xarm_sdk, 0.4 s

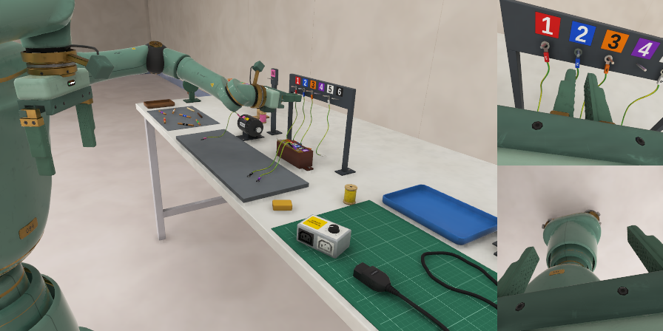R 386 -142 215, 0 0 -100, 0 -100 0, 110. L 745 487 173, 83 54 -13, 55 -84 -1, 13. Base. Camera 718 -647 416, -10 92 -38, 99 10 0
right.set_servo_cartesian([386.3, -142.3, 215.4, 179.9, -0.1, 0.1])
right.set_gripper_position(850)
left.set_servo_cartesian([744.7, 487.3, 172.9, -177.6, -82.5, 30.9])
left.set_gripper_position(97)
base.move(0.0, 0.0, 0.0)

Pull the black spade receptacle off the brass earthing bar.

right.set_servo_cartesian([386.2, -142.5, 215.3, 179.9, -0.1, 0.1])
left.set_servo_cartesian([712.8, 404.1, 126.8, -178.9, -55.4, 32.5])
left.set_gripper_position(88)
